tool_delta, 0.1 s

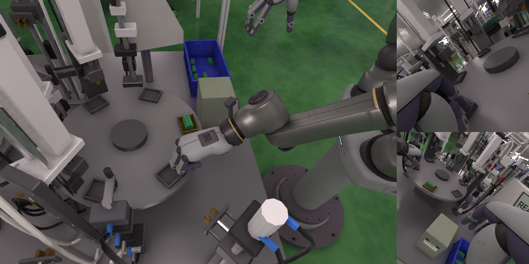R 242 367 686, 0 100 0, -98 0 -17, 106, tips 16 -12 136, 28 115 137, 5 116 138, -18 116 134. L -14 529 292, -30 95 -10, 90 32 31, 0, tips 23 -48 89, 24 -67 141, 5 -36 99, -11 -31 88. Camera 741, 4 80 60, 100 -5 0

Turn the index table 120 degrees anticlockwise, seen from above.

R500500500500500500500 L537528496499502505500t500500499i498524492m500500500r500500500
